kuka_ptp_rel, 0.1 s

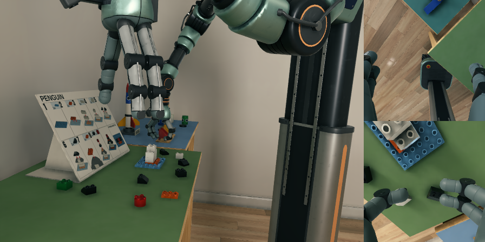R joints -59 67 97 57 -34 83, 146 -524 78, 0 0 -100, 33 -94 0, 40, tips 0 -29 129, 12 27 130, -12 28 130. L joints 39 -6 76 -5 -115 92, 593 189 315, 0 0 -100, 0 -100 0, 126, tips 0 75 145, 12 -74 147, -12 -74 147. Torso joints 863. Base. Camera 739 558 349, -53 -83 -15, -84 53 6

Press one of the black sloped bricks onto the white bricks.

R: PTP_REL {A1 -0.42, A2 -0.93, A3 -2.66, A4 3.25, A5 1.67, A6 0.86}
R: GRIP(40.0)
